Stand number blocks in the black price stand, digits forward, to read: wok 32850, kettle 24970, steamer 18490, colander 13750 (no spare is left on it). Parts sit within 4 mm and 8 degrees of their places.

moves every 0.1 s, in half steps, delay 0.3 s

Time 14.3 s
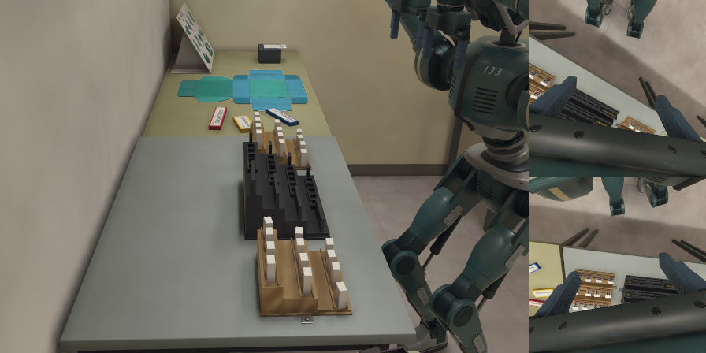C526 R608590647500600500540500408110e602558719 L616592596500600501540501408110e659553536

hold
B503502497
B512505489
B525510477
B538515466
B548520457
B555522451
B559524446
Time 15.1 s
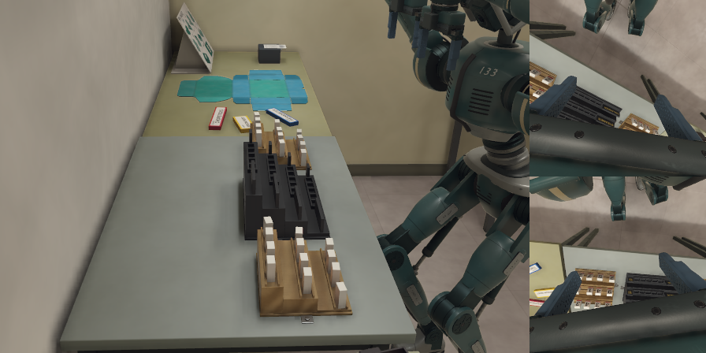C526 R604590646499600500536500407110e601558718 L610592594499600501536501407110e652553533

B560524445
B560523446
B556521450
B547519457
B538515465
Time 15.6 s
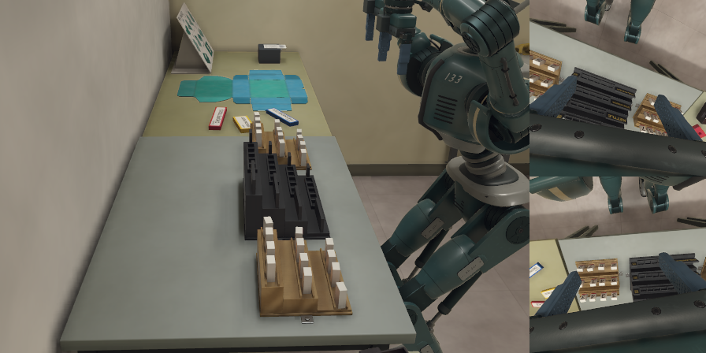C526 R583590638500600500518500402110e594558710 L580592585500600501518501402110e612553518

B526511475
B514506487
hold
hold
hold
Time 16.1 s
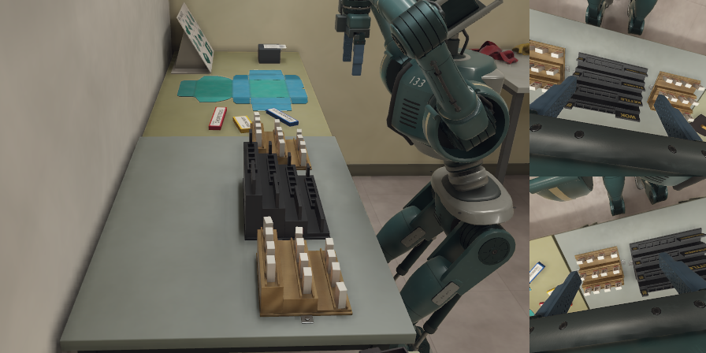C526 R567590635500600500505500400110e588558704 L557592583500600501505501400110e577553512

hold
hold
hold
hold
E508503
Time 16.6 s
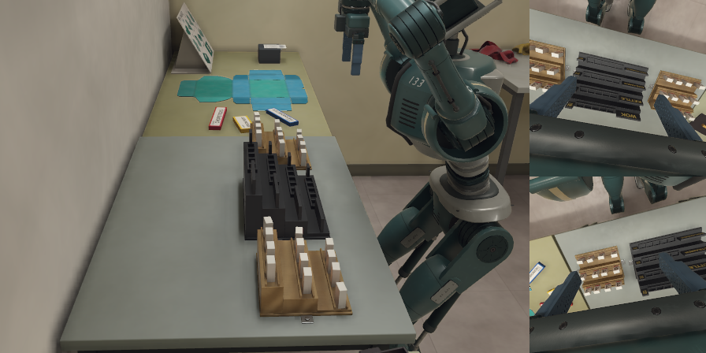C526 R568590635500600500505500400110e587558704 L558592584500600501505501400110e576553512

E526511
E542517
E543518
hold
hold
hold
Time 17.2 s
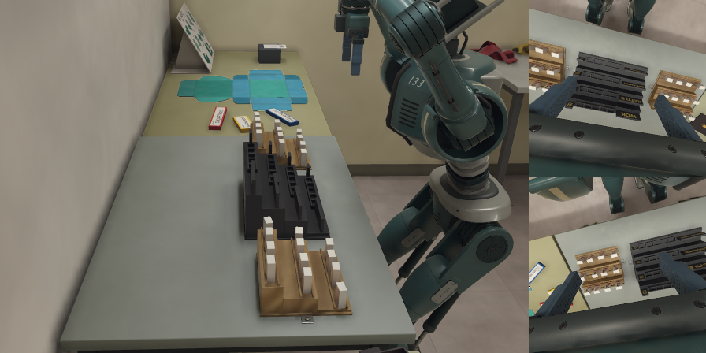C526 R568590635500600500505500400110e587558704 L558592584500600501505501400110e576553512

hold
hold
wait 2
R498504500500508500460 L498506490500492500460
R494510502500516500460 L497514476500484500460
R490522504500520500460 L494524452500480500460
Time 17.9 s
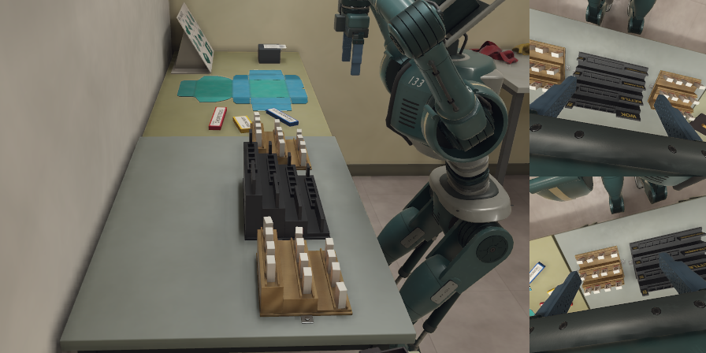C526 R568590635500600500505500400110e587558704 L558592584500600501505501400110e576553512

R484532505500522500460 L492534434500478500460
R478542507500526500460 L489542420500474500460
R474550509500528500460e498510510 L489546416500472500460e529536427
R474556511500530500500 L489548412500470500466e535538427
R474558511500532500500 L489548412498468500500e537542431
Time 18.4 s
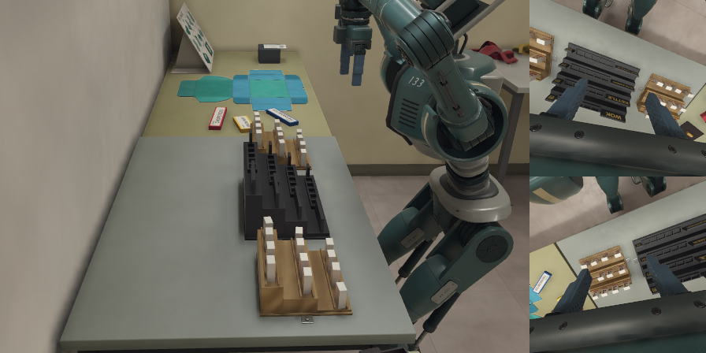C526 R565596636500600500489500401073e587559705 L556598573500600501520501402077e578557504

R472558511500534500500 L489548414498466500500
R470558511500536500500 L487548413500466500500
R472558509500536500500 L489548414500466500500
R472560509500536500500 L489548412498464500500
R472560511500538500500 L489548414498462500500
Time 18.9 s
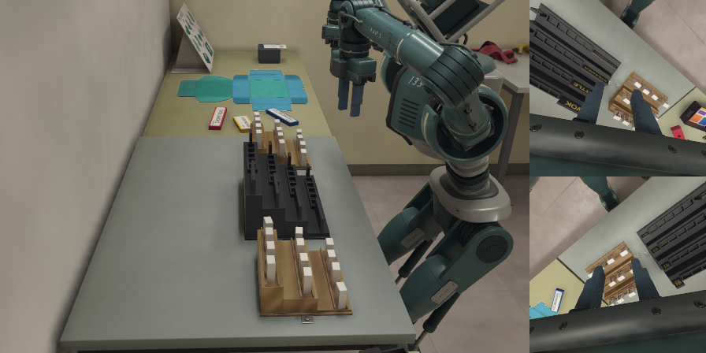C526 R558610638500600500461500408038e585562708 L554611550500600501547501412039e586568485

R472560511500538502500e480524507 L489550414500462500500
R474560509500538502500 L489550414500462500500
R474560509500538500500 L489550414498462500500
R474560511500538500500 L489550414498462500500
R474560509502538500500 L489552416498464500500
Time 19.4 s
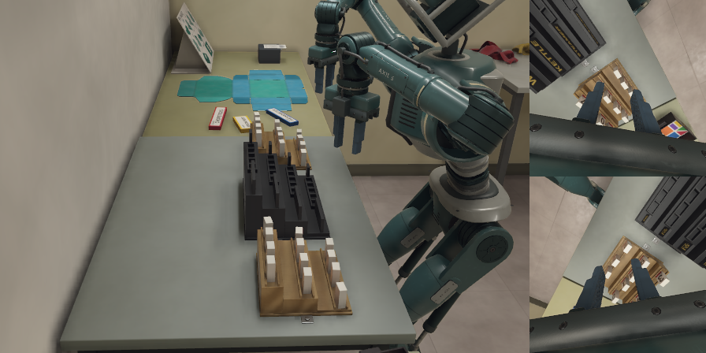C526 R550626641500600500432500426038e581567710 L551624527500600501573501432039e597584471

R476560509502536500500 L489552416500466500500
R476560509500536500500e476528503 L487554415500464500500
R476560507500534502500e474538507 L489554418500466502500
R478558507500532502500e474544507 L489554420498468502500
R482554505500530500500 L489556420498470500500
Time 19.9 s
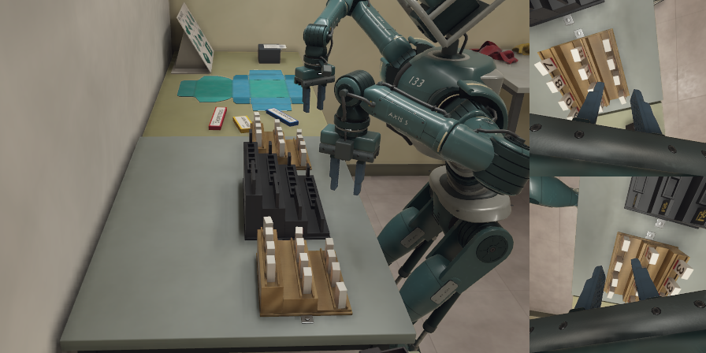C526 R543642643501600501411501453038e576572709 L548638504500600501592500460039e608600465

R486548505500530500500 L489560424498472500500
R490538504500528500500e486522501 L490556438500474500500
R496530502500524500500e488528506 L494548452500476500500
R498522502500520500500e492522506 L497536472500478500500
R498514502500518502500 L499524486498482502500
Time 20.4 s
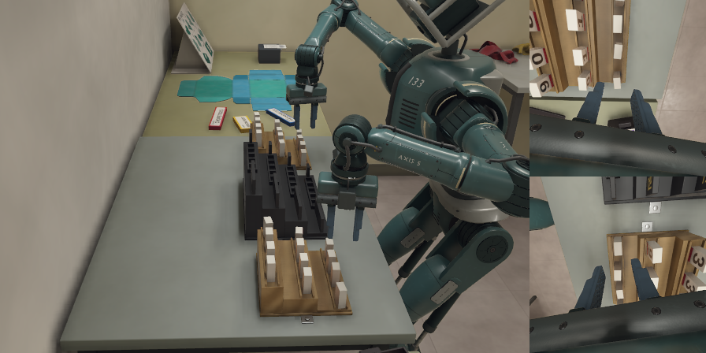C526 R538656645500600500402500481038e570580710 L546653484500600500599500487039e616610463

L498512496500488502500
R500502500500504500500 L500504500500496500500
hold
L500500500
L500504500
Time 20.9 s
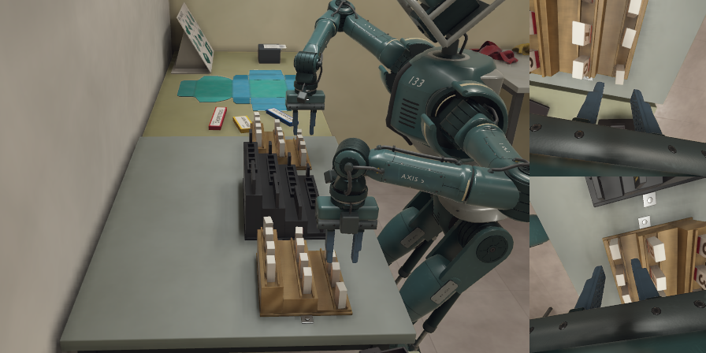C526 R538660645500600500400500496038e568585711 L545660478500600500600500502039e618612463

L500522498500492500500
L502544496500484500500
L502562496500482500500
L502572496500484500500
L502568498500488500500
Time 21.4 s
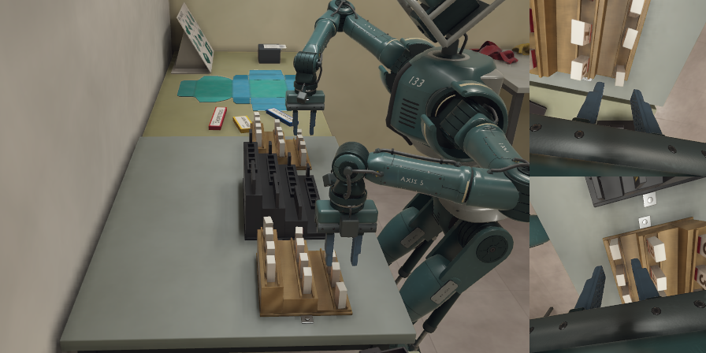C526 R538660645500600500400500496038e568585711 L545663478500600500600500506039e618612463

L500554500
L500536500
L500522500
L500510500
hold
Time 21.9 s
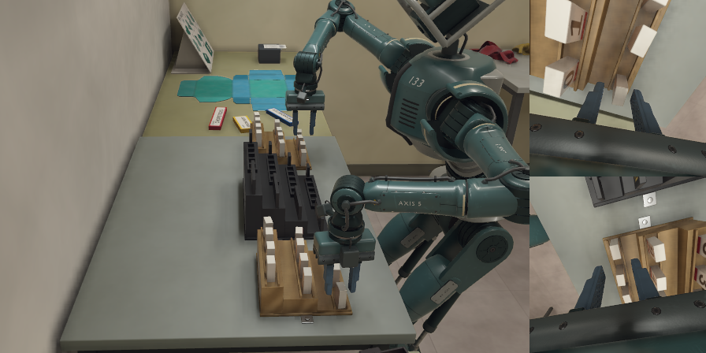C526 R538660645500600500400500496038e568585711 L546679477500600500599500516039e619613463

hold
L500498500500500500462
hold
hold
hold
hold
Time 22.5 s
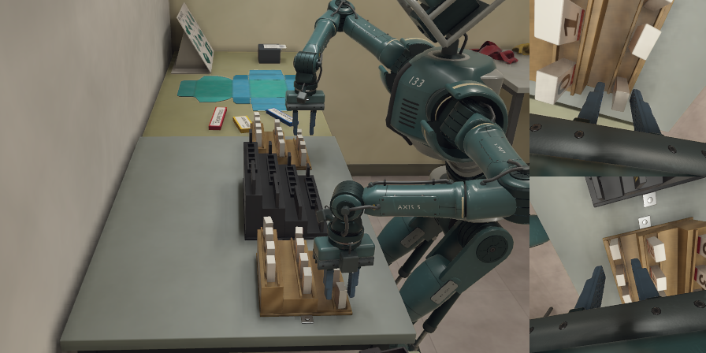C526 R538660645500600500400500496038e568585711 L546681477500600500599500516032e618613463

hold
L498498500
L498486500
L496468504
L491444520
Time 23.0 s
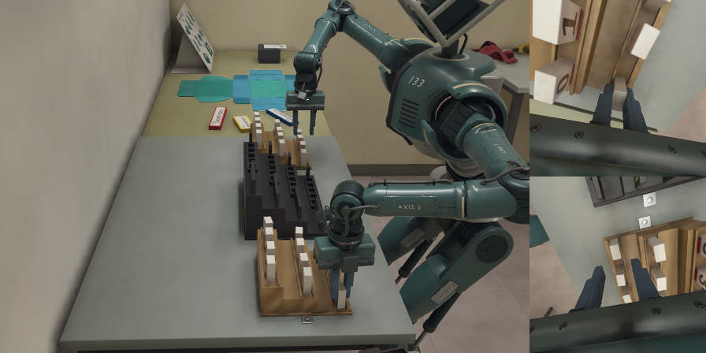C526 R538660645500600500400500496038e568585711 L546681477501600500599499516015e618613463

L486428542
L478428565
L471436585500502500500
R500500500 L469450593
L466454597500502498500
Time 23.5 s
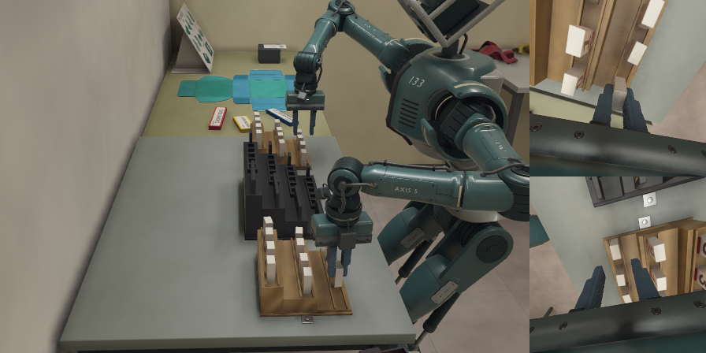C526 R538660645500600500400500496038e568585711 L544668483500600500599500516015e617611463

L464460599500502498500
L464464601502504500500
L466468601
L464468601502504500500
L464470601500504500500
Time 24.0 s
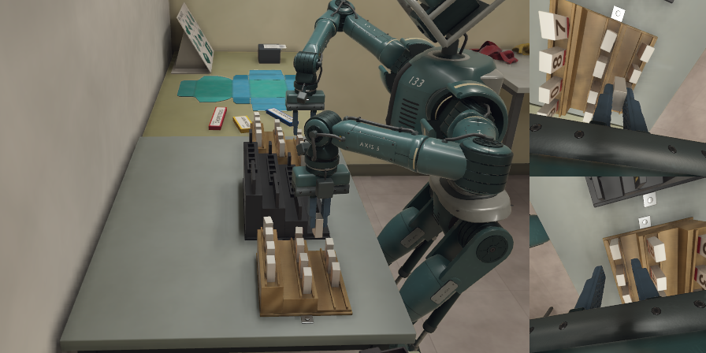C526 R538660645500600500400500496038e568585711 L535656508501600499599499514015e599601466

L464472603500504500500e422458557
L464474603e426460563
L462474603502504500500e427464571
L462476603
L462476605500504500500
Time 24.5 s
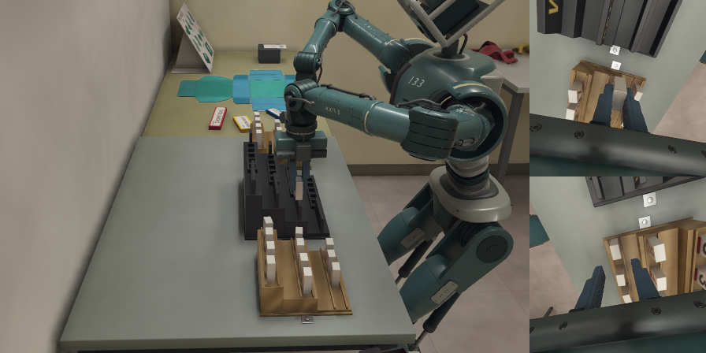C526 R538660645500600500400500496038e568585711 L525648534501600499599499511015e578591478

L464478603500504502500
L464480603502504502500
L464482603502504500500
L464482605e456488600
L464482605500502500500e464488605
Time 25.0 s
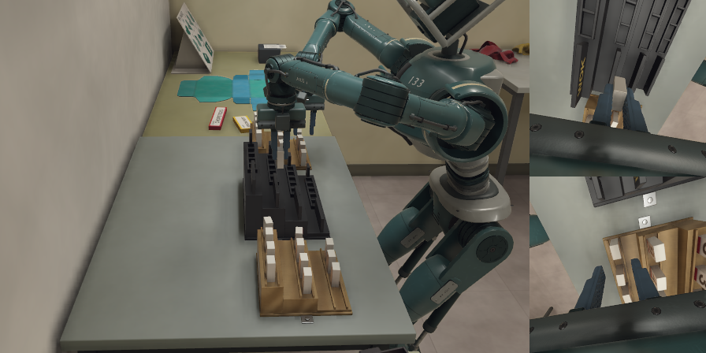C526 R538660645500600500400500496038e568585711 L515642561500600499600500508015e560584499

L462482605500502502500e470496607
L462486605e474504611
L462488603502502500500e482510613
L466492595
L473498579
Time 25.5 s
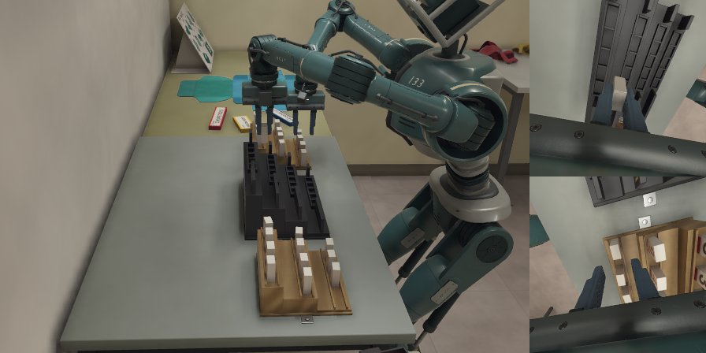C526 R538660645500600500400500496038e568585711 L505637589501600499600499506015e549582525

L482508549500502502500
L489514522
hold
L498504500
hold
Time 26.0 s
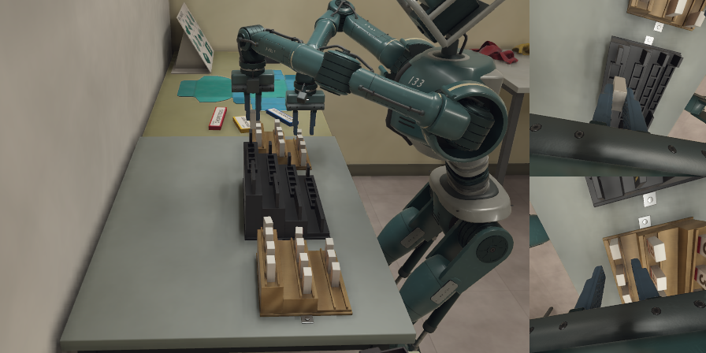C526 R538660645500600500400500496038e568585711 L499636608500600500600500504015e547585550

hold
R502520498 L498516498
R504542498 L498534496500498500500
R506562498e482538501 L496550494502498502500
R506568498e480544501 L498554496
R504562498 L498552498
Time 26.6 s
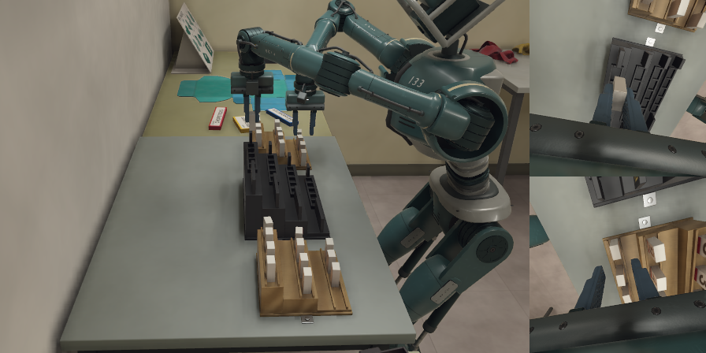C526 R538661645500600500400500496038e567585711 L498638608500600500600500504015e546587551

R502552500 L500542500
R500534500 L500528500
R500520500e496516500 L500516498
R500508500e500516504 L500506500
Re500506500
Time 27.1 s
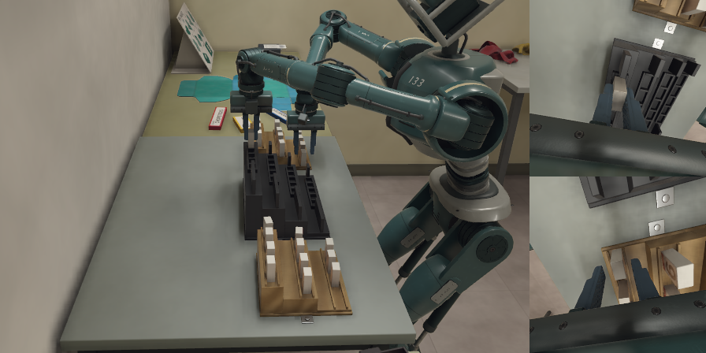C526 R539677645500600500400500496038e563594710 L498651608499600501600501505015e544592548

hold
R500500500500500502462 L500506498500500500515
hold
R500500500500500500500 L500502500
hold
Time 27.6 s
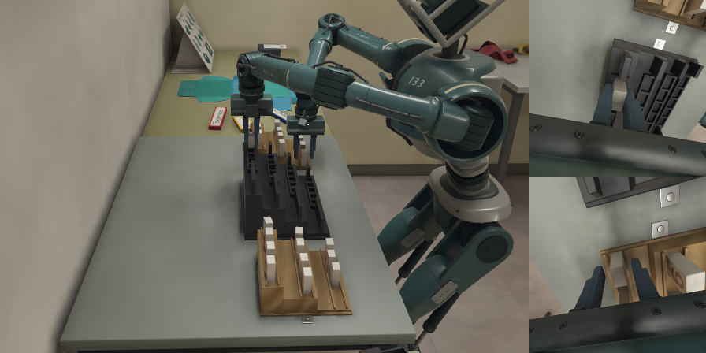C526 R539680645500600500400500496038e562596710 L498653608499600501600501505015e544593548

hold
hold
L500498500
R500490500 L500484500
R498478498 L500466500e504478508
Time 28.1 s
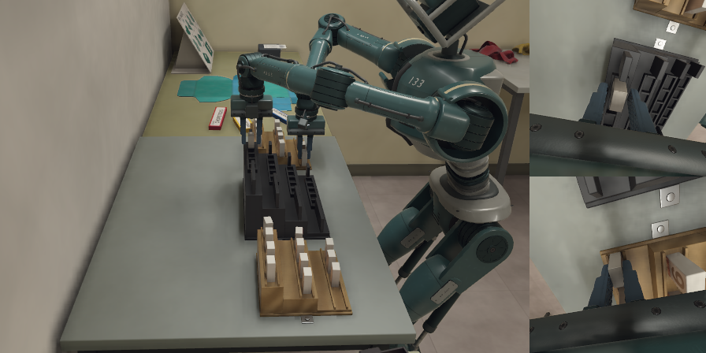C526 R539680645500600500400500496015e562596710 L498653607499600501600501505030e544593548

R494458492 L500442500
R491444486 L500428492
R479436469 L503440462
R470436455 L509464430
R462440443 L512486402e508478404
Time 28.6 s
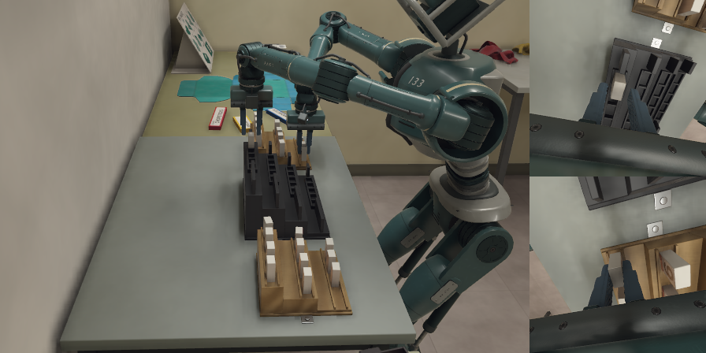C526 R538674644500600500400500496015e563594710 L498645607499600501600501505030e545590548

R462446439 L512498390e514484396
R460452438 L512506386e520492395
R458454436 L512512386e524500399
R456456434 L514514386
R456458432 L514516386498500498500
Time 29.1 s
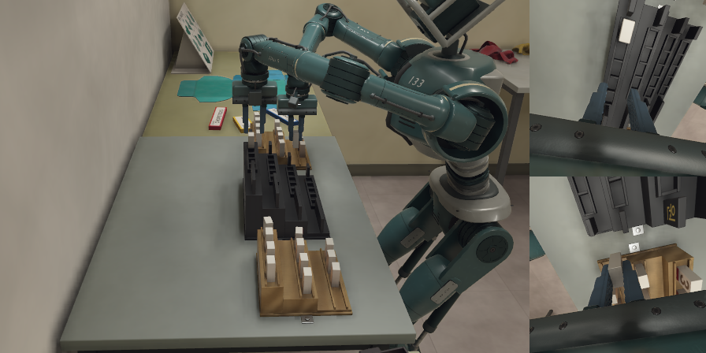C526 R531659632500600500400500496015e557586700 L500638589499600501600501505030e547583530

R456460434 L514518388
R454460432500500502500 L512520386e541512419
R455464430 L512520386e547512424
R455466430 L512520388e549518428
R455466430 L514522388e548522434
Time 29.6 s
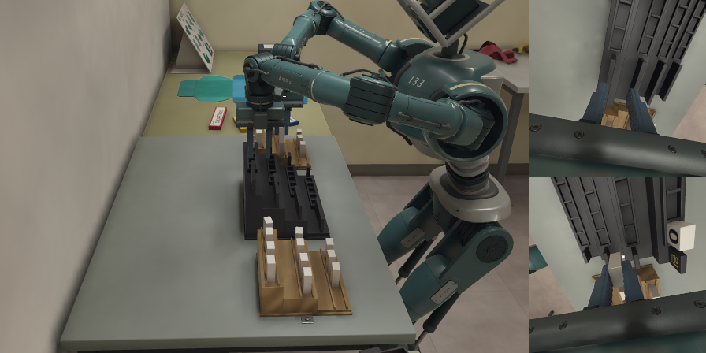C526 R519647614500600500400500496015e549582684 L504642557500600501600500505030e555585505

R455466430 L514524388e550518440
R456470432 L512526390
R456474434 L512526392498498500500
R462482443500500502500 L512526400
R472492455 L509524414
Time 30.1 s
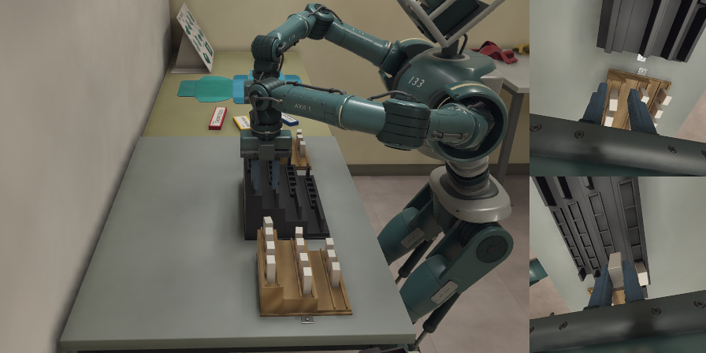C526 R507638595500600500400500496015e544580663 L508648527500600501600500505030e568590486

R483504475 L506520440
R492510492 L503516464
R496510502
L500502496
L500500500
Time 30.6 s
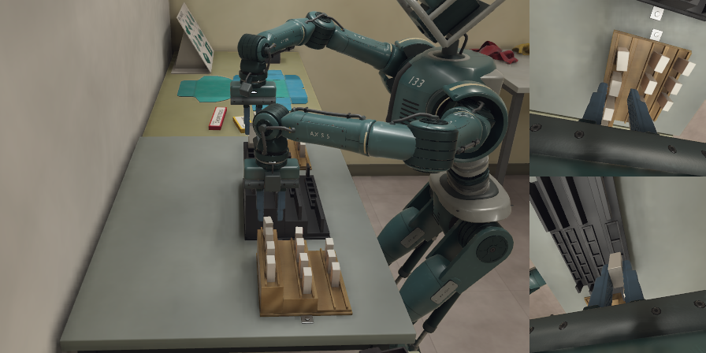C526 R500635583500600500400500496015e543583646 L510654506500600500600500505030e579596476

hold
R500502500 L500502500
R502516500 L498510500
R502532500498498500500 L498522500500502500500
R502548500 L496532500
R502554502 L496538500500502502500
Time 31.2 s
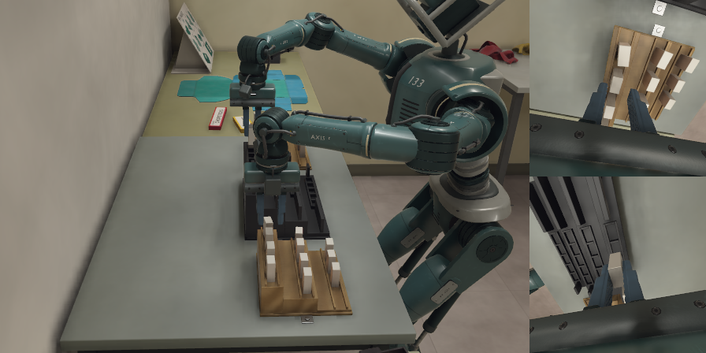C526 R500636584500600500400500496015e543584646 L511655505500600500600500505030e579597476

R502548500e494514506 L498534498e500504502
R500538500e498510504 L500528498
R500526500 L500518502
R500518500 L500512502
hold
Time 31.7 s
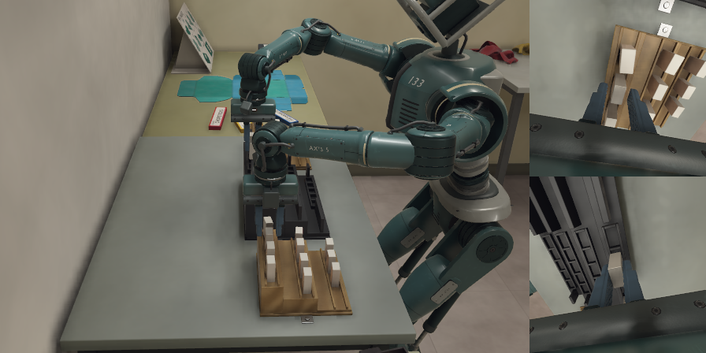C526 R500648584500600499400500495015e541588648 L510663504500600499600500504030e579599476

hold
R500500500500500500515 L500500500500500500470
hold
hold
hold
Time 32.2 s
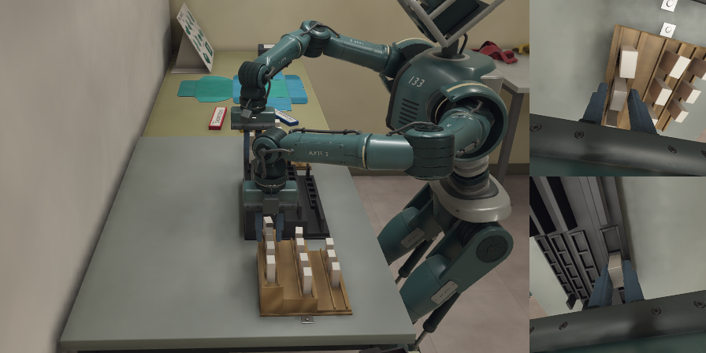C526 R500652584500600499400500495015e540589648 L510666504500600499600500504030e578599476

hold
hold
R500498500 L500498500
R502488500 L500484500
R500474498 L500468500
R500452500 L500442506
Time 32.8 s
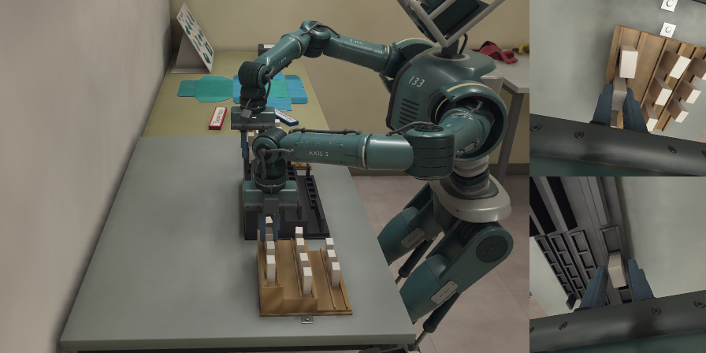C526 R500652584500600499400500495030e540589648 L510666504500600499600500504015e578599476

R500438508 L499424518
R501440532 L494422548
R504456560 L491434576e467464533
R503478582 L488448596e458462542
R503494594 L488458602
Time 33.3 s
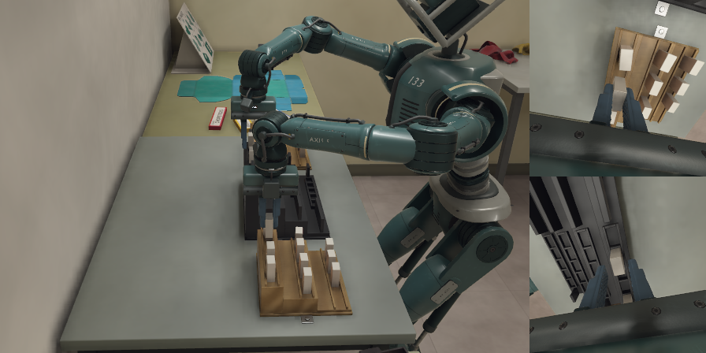C526 R500643584500600499400500495030e542586648 L510655506499600500600501504015e579596476

R504506598 L488466604
R504512598 L488472604
R504518596e519502581 L486476606
R504520596e523502577 L486480608
R505522594 L486482608
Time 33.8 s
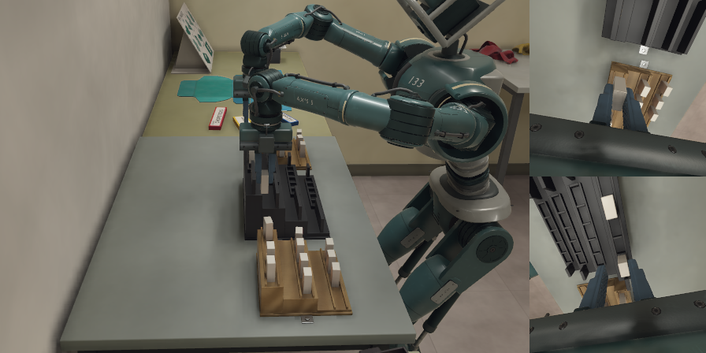C526 R501637605499600499400499495030e544582668 L507641529500600499600500504015e568588487

R504524596502498498500 L486484608502500500500e459480577
R504526596 L486486608e463482581
R505528594 L486488608e465490585
R505530592 L486494608e469496589
R505532588 L486498608
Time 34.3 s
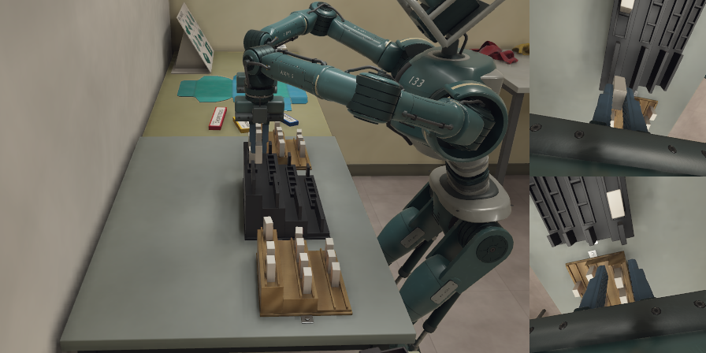C526 R502642630499600499400499494030e550583688 L503636557500600500600500504015e556583505

R503528576 L488506596
R502526560 L491516578
R501520540 L494522546
R501516522 L497522518
R502508508 L498514502
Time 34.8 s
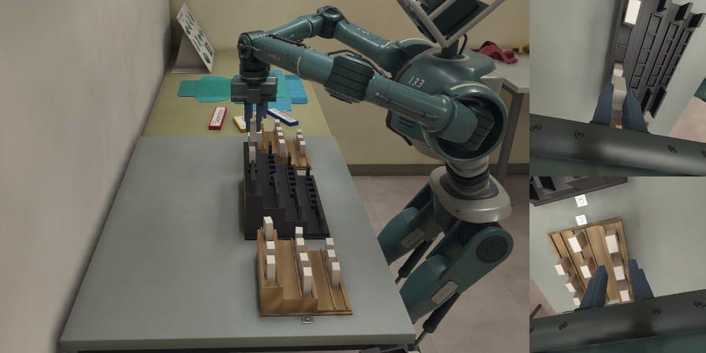C526 R503650653500600500400500494030e559589704 L499635585500600500600500504015e548582528

L500506498
hold
hold
R500510500 L500514500
R500522500 L500528500
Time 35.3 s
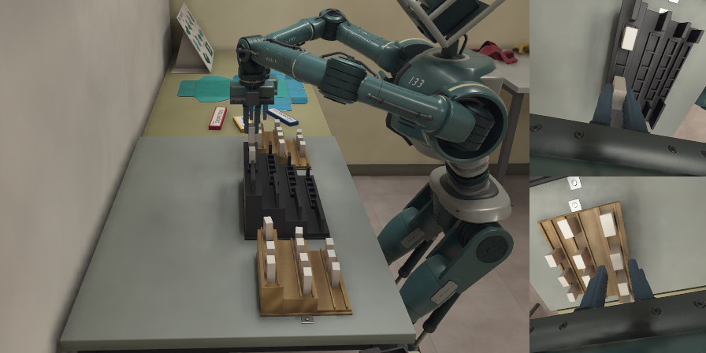C526 R503654659500600500400500494030e561591707 L498639591499600500600501504015e547585533

R502534500500502500500 L500542500
R502538500 L500548502502498500500e494516496
R502534500 L502544502
R500528500 L502534500
R500518500 L500524500
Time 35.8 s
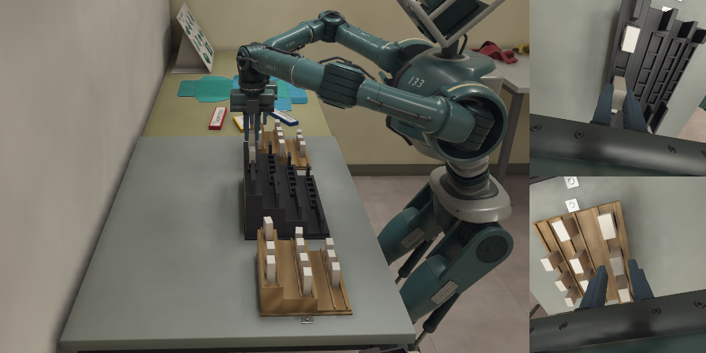C526 R503659659499600500400499495030e560593707 L498645591499600500600501504015e546587533

R500512500 L500514500
L500506500
hold
R498500500498500500470 L500502500500500500515
hold
